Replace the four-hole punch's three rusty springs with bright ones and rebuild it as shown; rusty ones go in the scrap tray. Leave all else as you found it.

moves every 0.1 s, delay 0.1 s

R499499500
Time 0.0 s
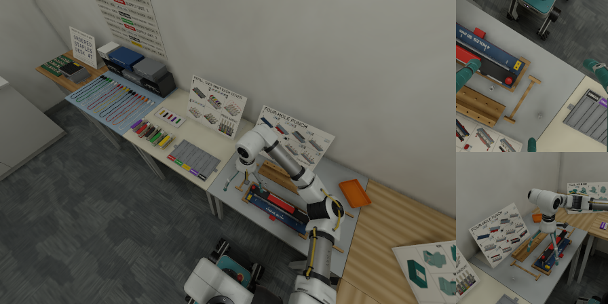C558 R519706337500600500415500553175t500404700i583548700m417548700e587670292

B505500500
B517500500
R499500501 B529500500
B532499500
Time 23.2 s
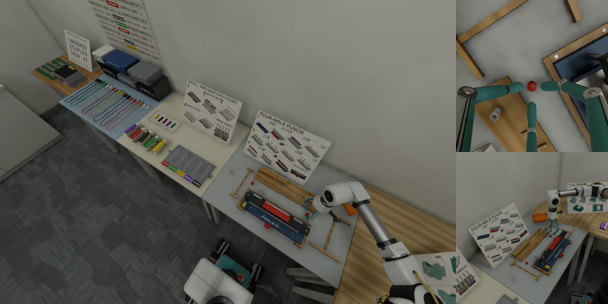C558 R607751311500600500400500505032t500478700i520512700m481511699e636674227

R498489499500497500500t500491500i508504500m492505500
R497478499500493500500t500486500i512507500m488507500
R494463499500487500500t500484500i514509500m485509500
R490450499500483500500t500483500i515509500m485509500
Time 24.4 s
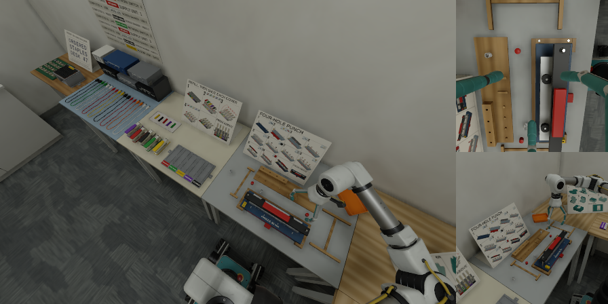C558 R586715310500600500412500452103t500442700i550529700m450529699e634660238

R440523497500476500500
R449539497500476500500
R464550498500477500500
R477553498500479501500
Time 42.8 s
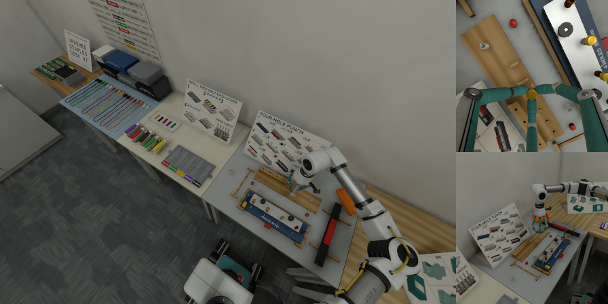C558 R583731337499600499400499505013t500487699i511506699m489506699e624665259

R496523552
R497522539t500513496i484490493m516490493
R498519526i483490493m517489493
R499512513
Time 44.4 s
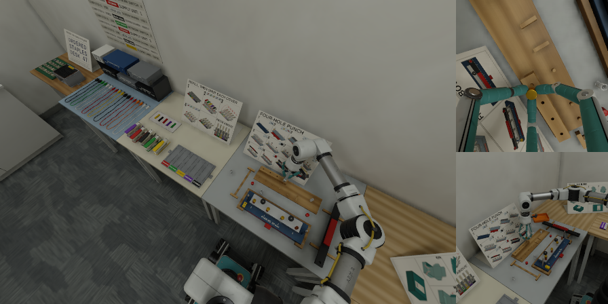C558 R583744358500600500400500505012t500487699i511506699m489506699e611670274

R499506500
R498506500t500512496i485490494m515490493
R498506499
R499506499
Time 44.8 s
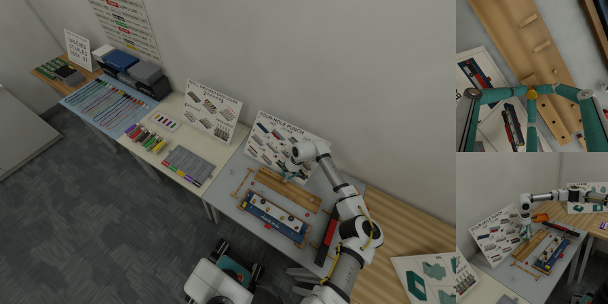C558 R583747358500600500400500505012t500487699i511506699m489506699e611671274

R499506500
R499506500
R499505500
hold
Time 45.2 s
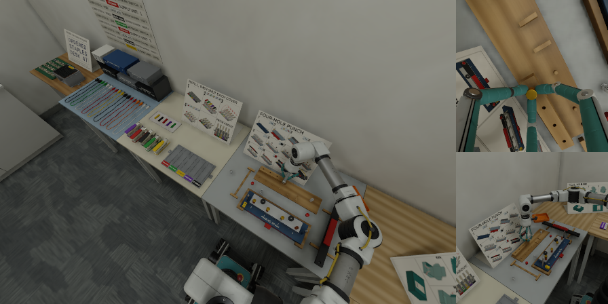C558 R583749358500600500400500505012t500486699i511506699m489506699e611672274

hold
R499499499t500511497i487492495m513491495
R499498500t500505499i494496498m506496498
Rt500499500i501500500m499500500
R498496499t500499500i501501500m499501500
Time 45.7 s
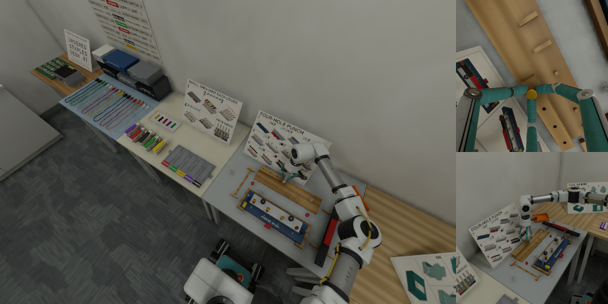C558 R583750359500600500400500505013t500486699i511506699m489506699e611673274

R497490497t500498500i501501500m499501500
R494482493t500498500i502501500m499501500
R488472484t500496500i504502500m496502500
R481464474t500495500i506503500m494503500
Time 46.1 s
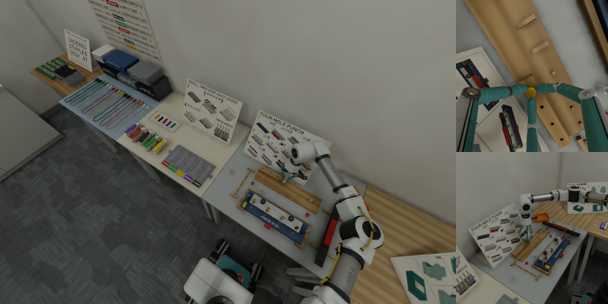C558 R582746357500600500400500505019t500483699i513508699m487507699e612672273

R474460463t500496500i505503500m494503500e518482483
R469459456
R466463450t500499500
R463466448
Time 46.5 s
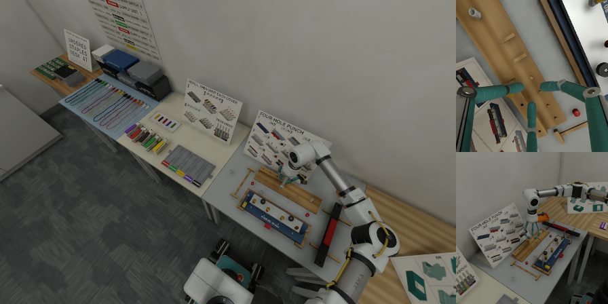C558 R574734345501600501400501505031t500479699i519511699m481511699e617666268

R462473445
R461481444
R462496446
R465511450
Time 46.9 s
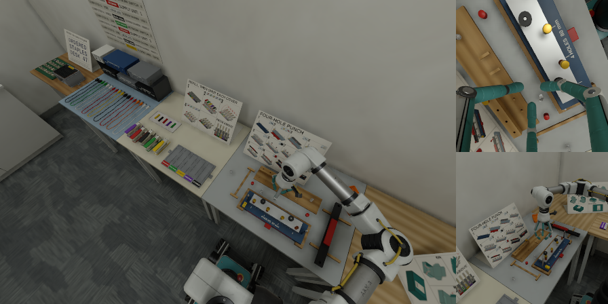C558 R562725327501600501400501505031t500478699i519511699m481511699e622662263

R472529460
R480540472
R488541485
R494534493
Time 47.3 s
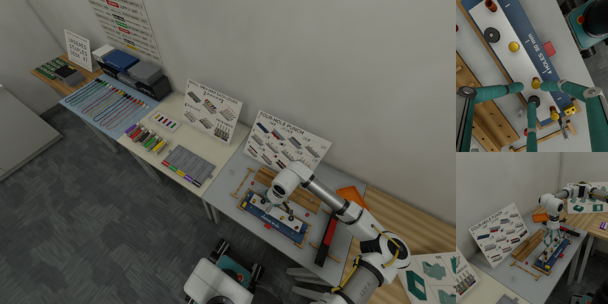C558 R553735315501600501400501505031t500478699i519511699m481511699e623667261

R497520497
hold
hold
R499500500
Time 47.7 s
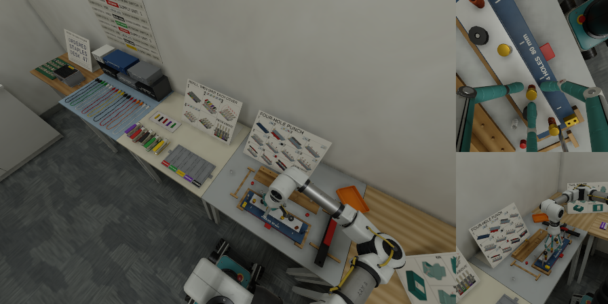C558 R552742313500600500400500505031t500478699i519511699m481511699e622672260

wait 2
Rt500504500i496498500m504498500
hold
Rt500504500i496498500m504498500
Rt500504500i496498500m504498500
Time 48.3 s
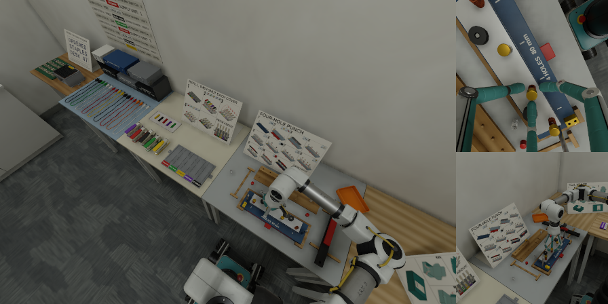C558 R552742313500600500400500505027t500480699i517510699m482510699e623672260

Rt500504500i496498500m504498500
Rt500502500i496498499m504498499
Rt500511497i486492495m514492495
Rt500519493i476486489m524486489
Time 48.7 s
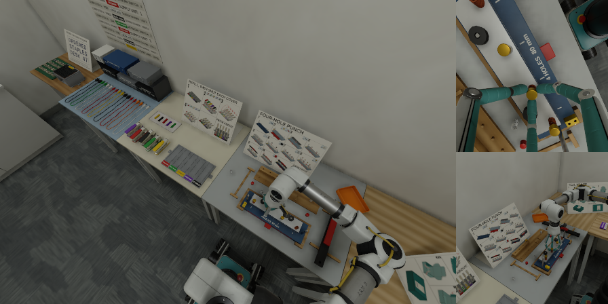C558 R552742313500600500400500505016t500485699i512507699m487507699e623672260

Rt500521491i474485487m527485487
Rt500518493i477487489m524486489
Rt500515495i480488491m521487491
R499499500t500514495i479488491m521487490
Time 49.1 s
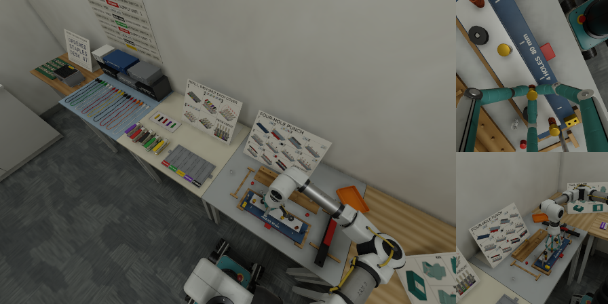C558 R552742313500600500400500505012t500488698i510506698m489507699e623672260

hold
Rt500514495i480488491m521488491
Ri480489491
hold
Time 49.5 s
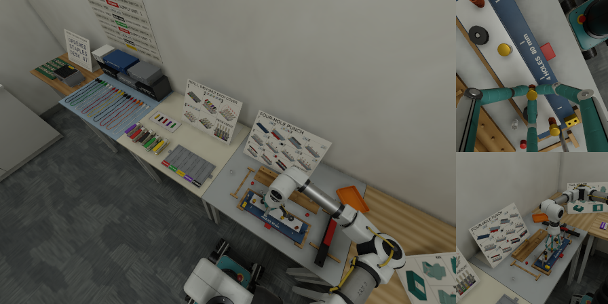C558 R552742314500600500400500505012t500488698i510506698m489507699e623672260

R498497500t500513495
R498494500
R498491500
R499489500t500515495i480488491m521487490
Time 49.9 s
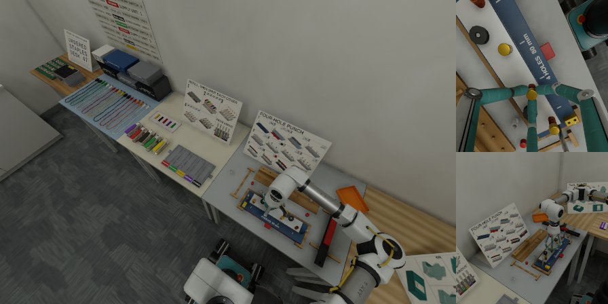C558 R552742314500600500400500505012t500488698i510506698m489507699e622672260

R499487500t500516494i479487490m522486489
R499486499
R499483499
R499479500i477487490m523486489
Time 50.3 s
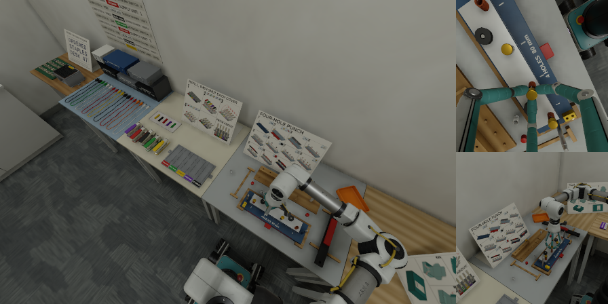C558 R552737314500600500400500505012t500488698i510506698m489506698e623670260

R500474505t500517494i477487489m524486489
R501471512
R504474528
R507481544e489486517
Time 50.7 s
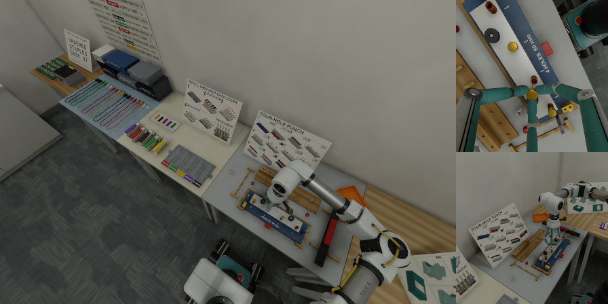C558 R553729316500600500400500505012t500488698i510506698m489506699e622666262

R510491556
R511501563t500516494i478488490m523486489
R512508565
R513513566
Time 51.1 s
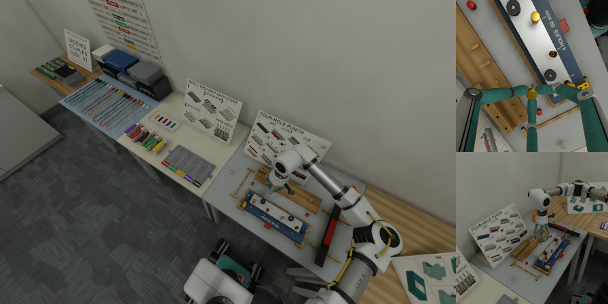C558 R556726335500600499400500505012t500488698i510506698m489506699e617663269

R513518565
R513522564
R512525559i478487489
R510526553
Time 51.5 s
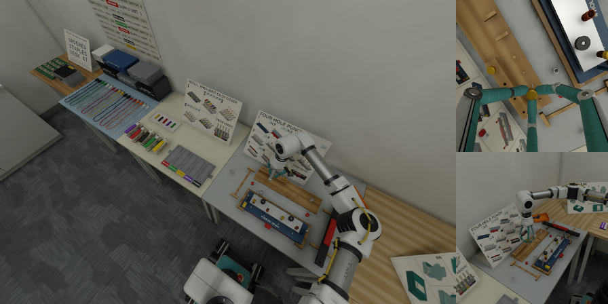C558 R561733356500600499400500505012t500488698i510507698m489506698e607664279

R507525541
R505521527
R502514514t500517493i477486489m524486488
hold
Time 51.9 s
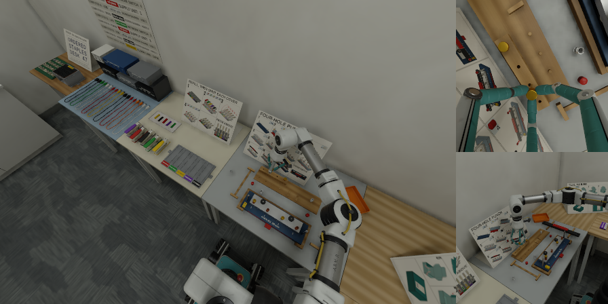C558 R564741369500600499400500505012t500487698i510506698m489506698e596667286

hold
Rt500519493i474484487m527484487
Rt500522492i472483485m529483485
Ri471483485m530482485
R499500500
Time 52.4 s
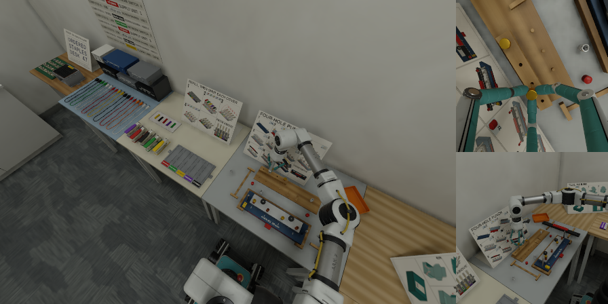C558 R564742370500600500400500505012t500487698i510506698m489506698e596667286

R499503499i472483486m529483485
R498505499
R498506499t500520492i473483486
R498506499m528483486
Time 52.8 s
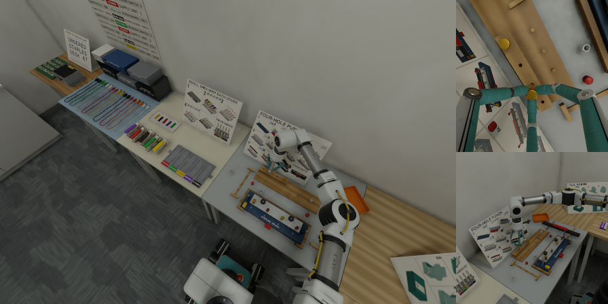C558 R564743370500600500400500505012t500488698i510506698m489506698e596668286

R499506499
R499506500t500521492i472483485m529483485
R499506500
R499507500
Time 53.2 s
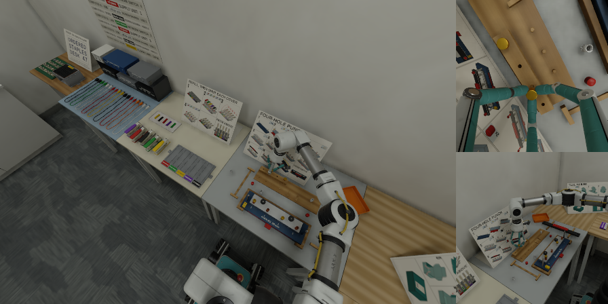C558 R564746370500600500400500505012t500487698i510506698m490506698e595669286

R499507499
R499506499
R499506499
R499506500
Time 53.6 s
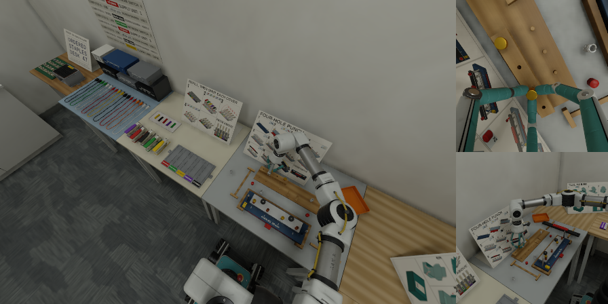C558 R564748370500600500400500505012t500487698i510506698m490506698e595671286

hold
hold
hold
R498499499t500517494i477486489m524485489
R498498499t500507498i491494497m509494497
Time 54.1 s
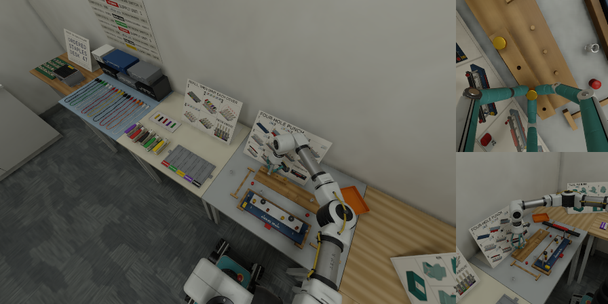C558 R564750370500600500400500505012t500488698i510506698m490506698e595671286

Rt500499500i501500500m500501500
R499496499t500499500i501501500m499501500
R498490497t500498500i501501500m499501500
R495483493t500498500i501501500m499501500
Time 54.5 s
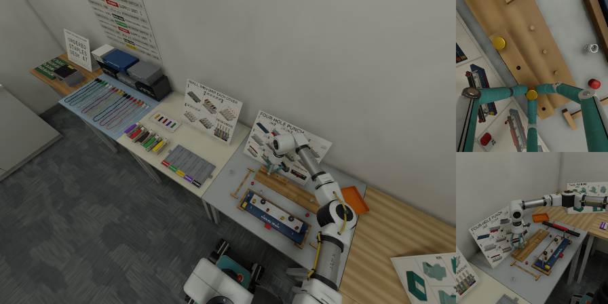C558 R564749370500600500400500505016t500485698i512507699m488508699e595671286

R487476481t500495500i505503500m495503500
R479473468t500494500i506503500m494503500
R471475455t500496501
R467479447t500498501
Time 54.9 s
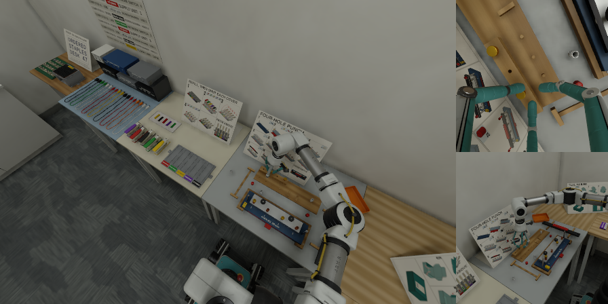C558 R560742363500600501400500505028t500479698i517510699m483510699e599669284

R464484443t500499501i501501501
R463488441i501501501
R462493439m499500500
R462498440
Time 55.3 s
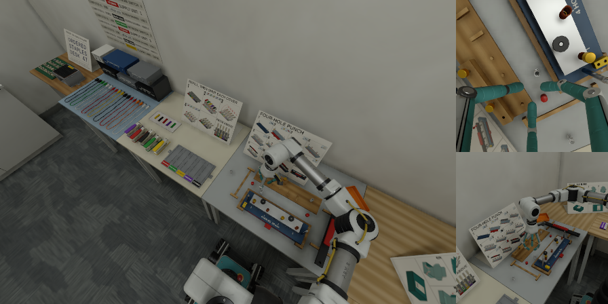C558 R550737347501600501400501505031t500478699i519511700m481511699e607667278

R465503445
R470508454
R479513469
R488516482
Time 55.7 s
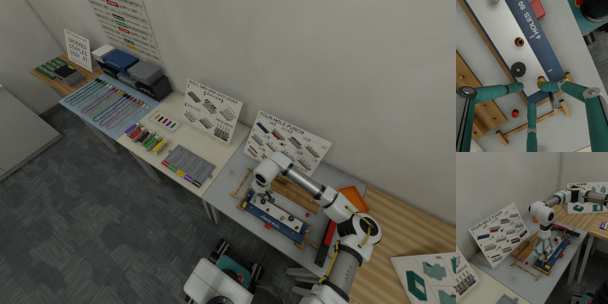C558 R537738327501600501400501505032t500478699i519511700m481511699e609669276

R494512492
hold
hold
R499500500
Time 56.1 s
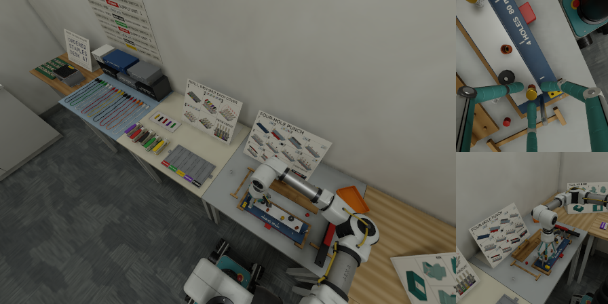C558 R536742324500600500400500505032t500478699i519511700m481511699e609672275

hold
hold
Rt500505500i495497500m504498500
R499499500
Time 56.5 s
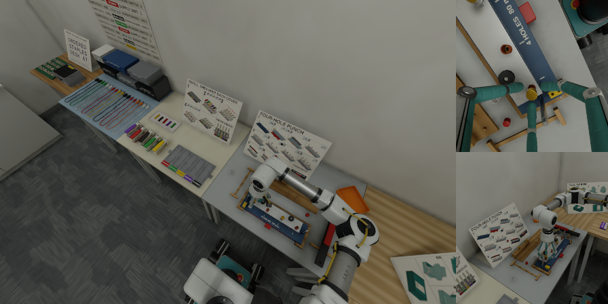C558 R536742324500600500400500505031t500478699i519511700m481511699e609672275

Rt500505500i495497500
Rt500504500i496498500m503498500
Rm503498500
Rt500502500m503498500
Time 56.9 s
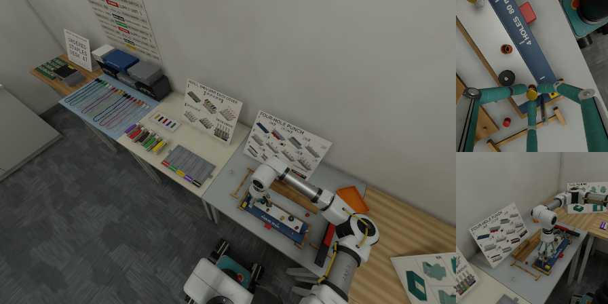C558 R536742324500600500400500505018t500485699i513508700m485508699e609672275

Rt500506498i491495497m507496498
Rt500513495i483490493m515492494
hold
Rt500509497i487492495m513493495
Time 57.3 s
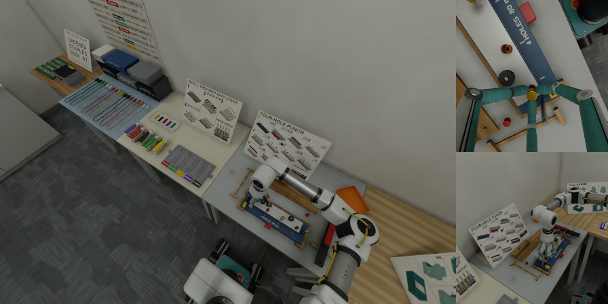C558 R536742324500600500400500505013t500488698i510507699m488507699e609672275

Rt500508498i488492495m512493495
hold
hold
R499496500i488494495m510494496
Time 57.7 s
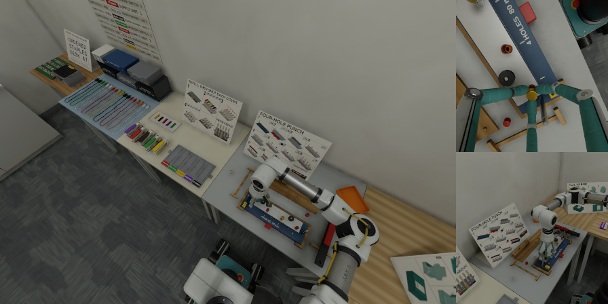C558 R536742324500600500400500505013t500487699i511506699m488507699e609672275

R499494500t500508498i489494496
R499491500t500507498
R499489500
R499487500i490494496m510495496
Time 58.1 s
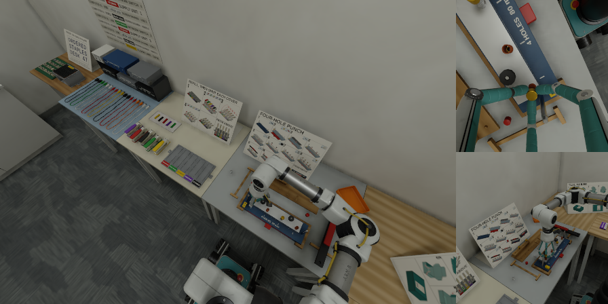C558 R536740324500600500400500505013t500487699i510507699m488507699e609671275

R499485500m509496497
R498483499i491494497
R498479500
R500475504
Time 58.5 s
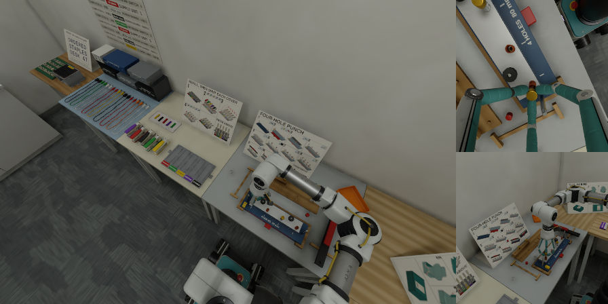C558 R536736324500600500400500505013t500487699i510507699m488507699e610669276

R503471510
R508474525t500506498i491495496m508495497
R513481539
R517492552
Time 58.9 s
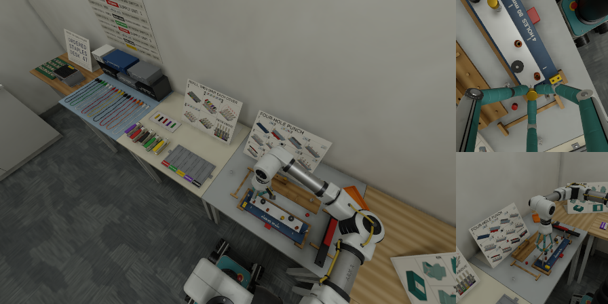C558 R537728328500600500400500505013t500487699i511507699m488507699e609665277

R520500558i490495497m509495497
R521508560t500508497i489494496m511494496
R521514560i488493495m512494496
R521519560
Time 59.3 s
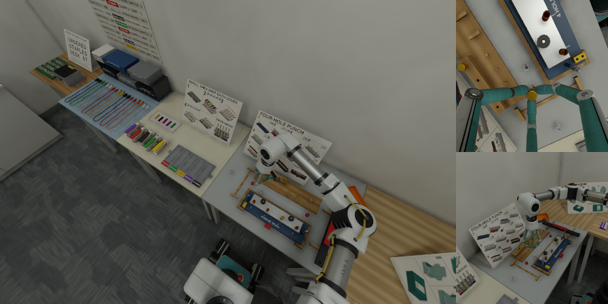C558 R544727349500600499400500505013t500488699i510507699m488507699e603663282

R521522559
R519524555t500509497i487492495m513493495
R517526549t500510497i486491494m514492494
R513524537
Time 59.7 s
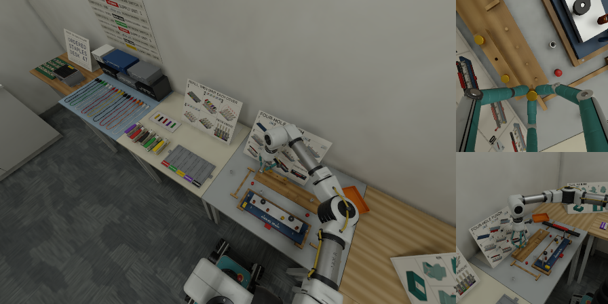C558 R552735368500600499400500505013t500488698i510507699m488507699e593664288

R508521525
R504514512
R501507505
hold
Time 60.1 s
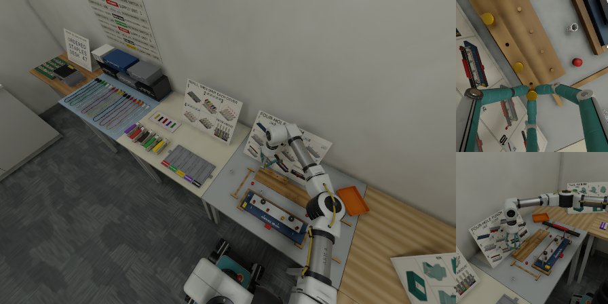C558 R555741376500600499400500505013t500488699i510506699m488507698e585667292

hold
hold
R499500499
R499502499
R499504499
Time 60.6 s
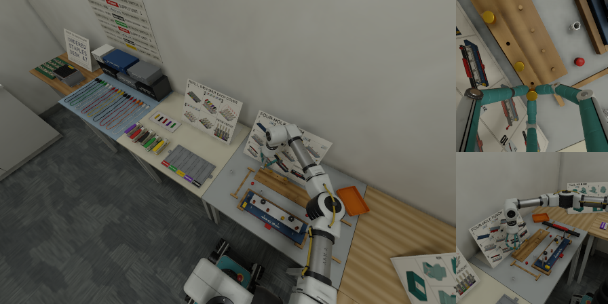C558 R555742376500600500400500505013t500488699i510506699m488507698e585667292

R499506499
R499506499
R499506499
R499506499
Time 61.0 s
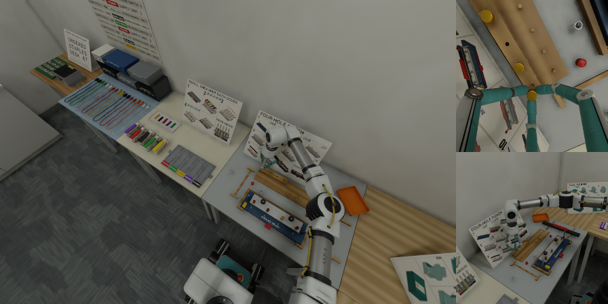C558 R555745376500600500400500505013t500488699i510506699m488507698e585668292

R498506499
R498506499
R498506499
R499507499
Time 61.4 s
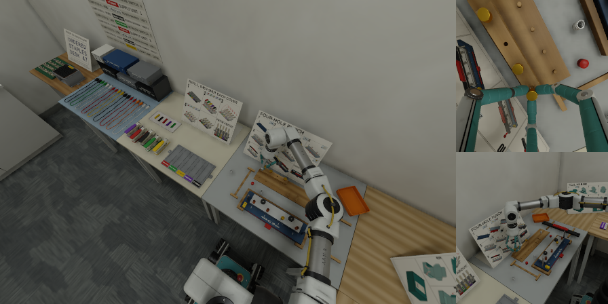C558 R555747376500600500400500505013t500488699i510506699m488507698e585669292

R499507500
R499506500
R499504500
hold
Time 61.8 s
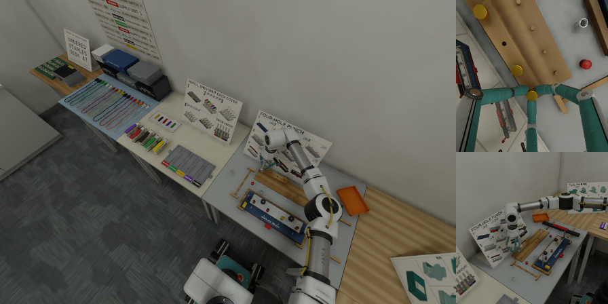C558 R555749376500600500400500505013t500488699i510506699m488507698e585671292

hold
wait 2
R499498499t500508498i488494496m511494496
Rt500503499i496498499m504498499
R499497500t500499500i501500500m499500500
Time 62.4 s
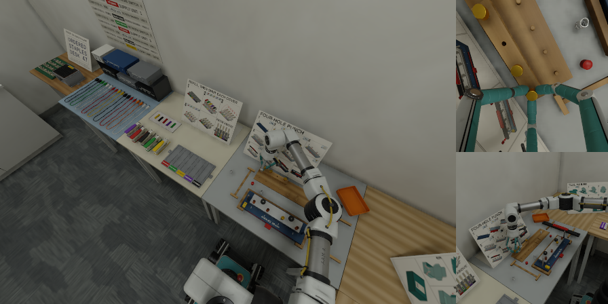C558 R555750376500600500400500505013t500488699i510507699m488507698e585671292

R499496499t500499500i501500500m499501500
R498491498t500498500i501501500m499501500
R497484495t500498500i502501500m498501500
R494476486t500495500i505503500m496502500
